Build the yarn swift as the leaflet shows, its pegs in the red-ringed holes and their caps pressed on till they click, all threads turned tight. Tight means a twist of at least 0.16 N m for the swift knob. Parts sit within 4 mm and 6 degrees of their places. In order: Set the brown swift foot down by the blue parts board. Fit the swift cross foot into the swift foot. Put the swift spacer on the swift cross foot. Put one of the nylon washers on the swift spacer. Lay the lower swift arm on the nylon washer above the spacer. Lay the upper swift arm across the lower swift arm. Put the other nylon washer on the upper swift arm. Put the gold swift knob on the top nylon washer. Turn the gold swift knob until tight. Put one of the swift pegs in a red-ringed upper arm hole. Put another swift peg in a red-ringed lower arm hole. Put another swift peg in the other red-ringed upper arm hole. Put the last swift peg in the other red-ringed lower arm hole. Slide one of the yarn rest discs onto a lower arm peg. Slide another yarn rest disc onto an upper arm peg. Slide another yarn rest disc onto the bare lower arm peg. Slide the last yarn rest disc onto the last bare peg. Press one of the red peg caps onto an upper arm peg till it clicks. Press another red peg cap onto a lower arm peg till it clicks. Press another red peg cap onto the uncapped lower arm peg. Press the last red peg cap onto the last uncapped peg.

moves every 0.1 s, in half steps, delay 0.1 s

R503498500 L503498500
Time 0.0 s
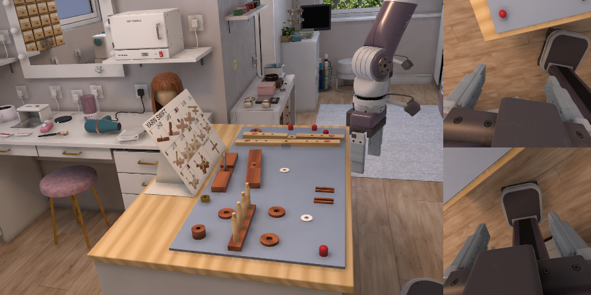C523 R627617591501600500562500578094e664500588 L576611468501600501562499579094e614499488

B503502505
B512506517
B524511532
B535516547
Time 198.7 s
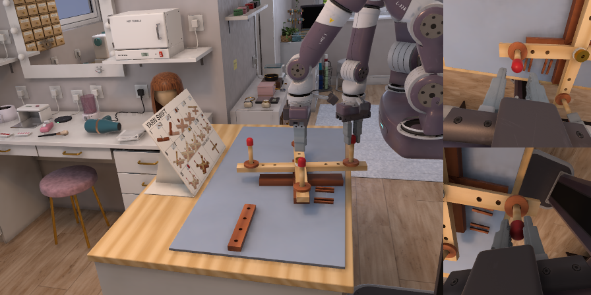C523 R595637557501600500597499523022e616514571 L548623523501600500528500596034e590512509

hold
hold
hold
R502500499500500500512 L495496486
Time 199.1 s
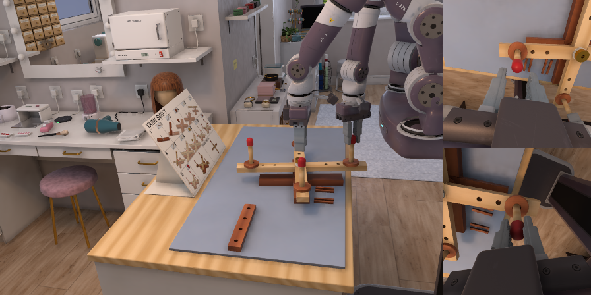C523 R595637557501600500597499523022e616514571 L548623523501600500528500596034e590512509

R502496499 L488494467
R503482500 L477492442
R501466502 L469490424
R501456504 L462488411
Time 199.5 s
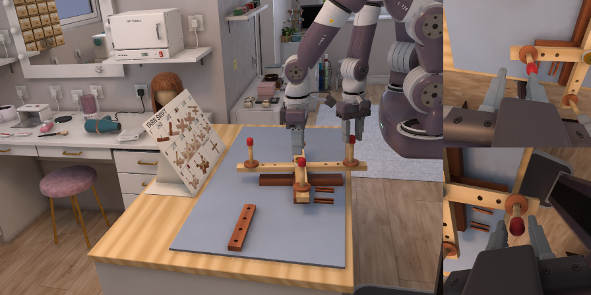C523 R595634557501600500597499523034e617513571 L544622513501600500528499596034e589512506

R501454512 L460488402
R501460534 L461488407
R498468561 L465488416
R498476588 L474490437
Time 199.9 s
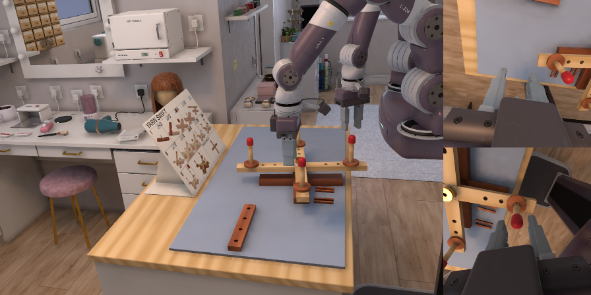C523 R595625562501600499597499524034e625508577 L535619494501600501528498596034e585513497

R498482606 L482494459
R499486613 L493496480
R499490613
R499492613 L502498499
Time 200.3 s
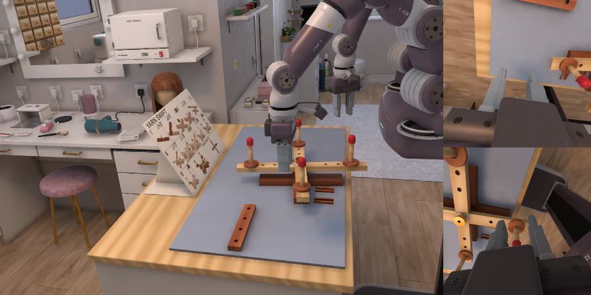C523 R594622584501600498597499523034e630505587 L531619486501600501528499596034e582515493

R499494613
R497494614
R497494614
R497496614507500500500
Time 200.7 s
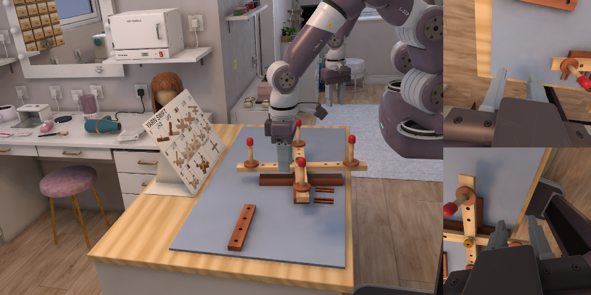C523 R593620608501600497597500523034e629505595 L531619486501600500528499596034e582515492

R500496612
R498494606504500499500
R498494596
R501494572
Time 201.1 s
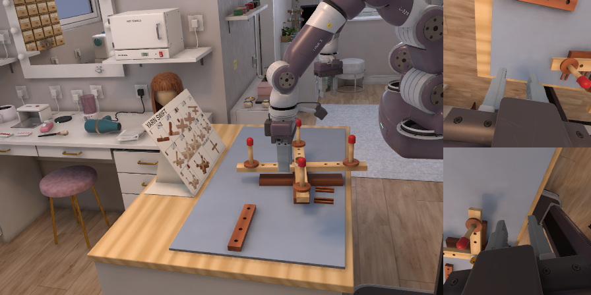C523 R592619631501600498597500523034e626507605 L531619486501600500528500596034e582515493

R501496549
R501496524
R502498509
hold
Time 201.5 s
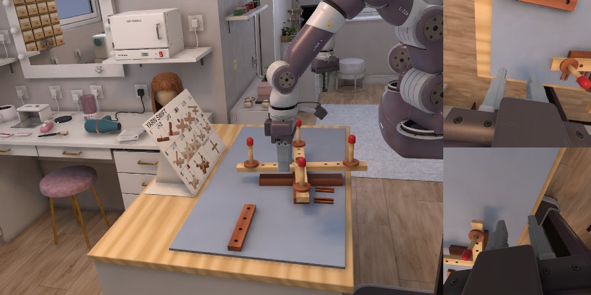C523 R592618640501600499597499523034e625508610 L531619486501600500528500596034e582515493

hold
hold
hold
L503498500
L502498503
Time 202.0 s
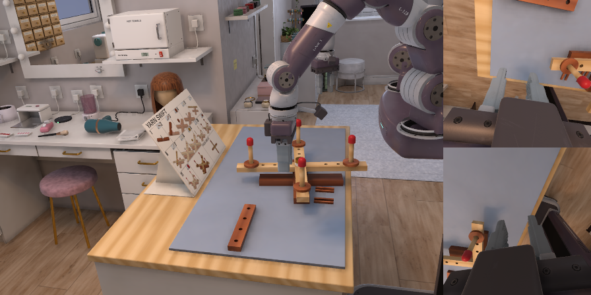C523 R592619640501600500597499523034e625508610 L531619486501600500528500596034e582515493

hold
hold
hold
hold
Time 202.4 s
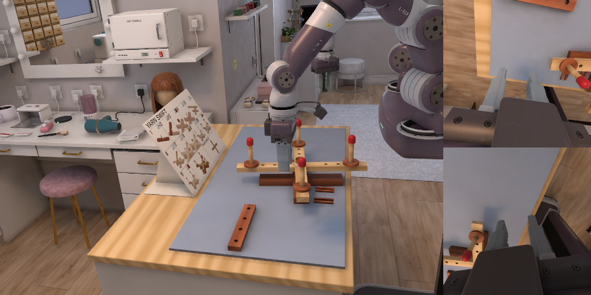C523 R592619640501600500597499523034e625508610 L531619486501600500528500596034e582515493

hold
hold
hold
hold
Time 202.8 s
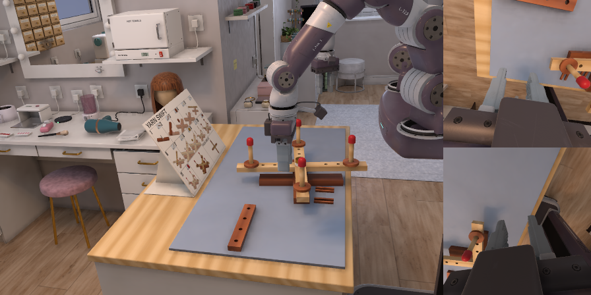C523 R592619640501600500597499523034e625508610 L531619486501600500528500596034e582515493

hold
hold
hold
hold
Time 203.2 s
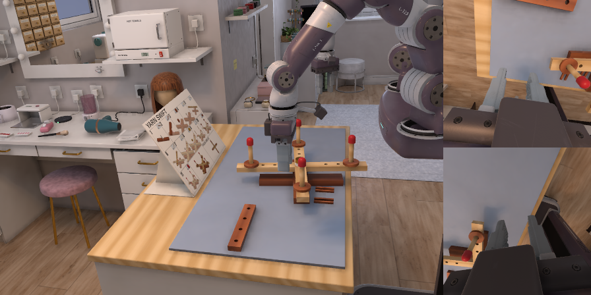C523 R592619640501600500597499523034e625508610 L531619486501600500528500596034e582515493

done
